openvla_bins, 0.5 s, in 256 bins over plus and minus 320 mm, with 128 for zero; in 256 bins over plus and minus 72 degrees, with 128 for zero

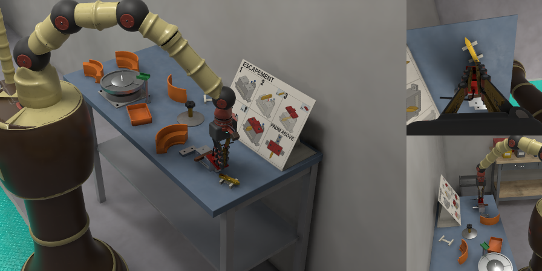R 71 97 2114, 0 81 58, -85 31 -43, 9. Base. Camera 1380, -1 -82 -58

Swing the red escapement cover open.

128 128 128 128 128 128 46 128 128 128
